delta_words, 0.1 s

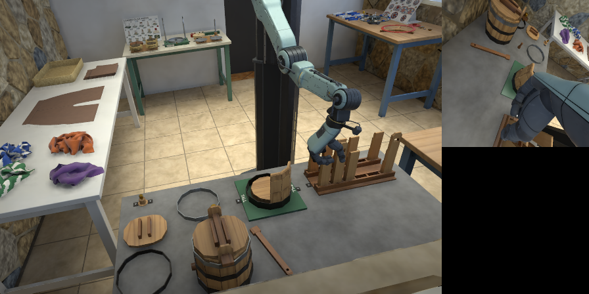R 344 716 905, 37 93 7, -93 37 3, 18, tips 19 6 149, 26 42 126, 7 45 126, -13 48 80. Base. Camera 935, -4 56 83, 100 8 0

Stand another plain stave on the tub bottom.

R right 27 up 4 away 5 tipnear 1 ccw 14 open 1t500500500i500500500m500500500r500500500
